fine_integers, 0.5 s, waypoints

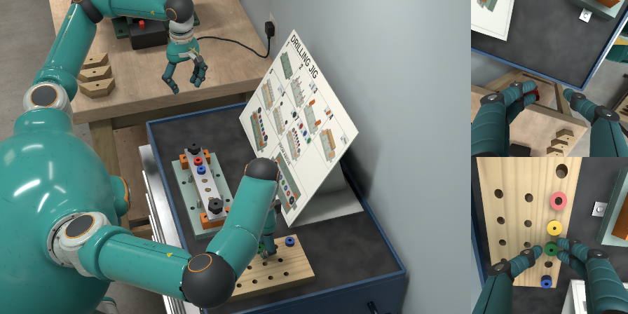R 424 -257 42, 0 4 -100, -8 100 4, 21, tips 0 -20 145, 12 18 147, -12 19 146. L 429 269 124, 0 1 -100, -97 -23 0, 42, tips 0 30 146, 12 -29 146, -12 -29 147. Base. Camera 9 -1226 1313, 25 68 -69, 93 -36 -2
42419,-25672,4182,-1273,31350,571,2120,0,-1960,14536,1152,1839,14688,-1151,1900,14629,42923,26915,12439,-24591,19468,46,4229,0,3029,14570,1151,-2912,14645,-1151,-2908,14707,0,0,0

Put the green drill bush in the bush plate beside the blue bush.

42418,-25678,4204,-1504,31362,531,0,0,-1338,14375,1151,1156,14538,-1151,1458,14557,42875,26912,12500,-24590,19466,40,4155,0,3025,14576,1151,-2900,14670,-1151,-2896,14713,-8,20,1
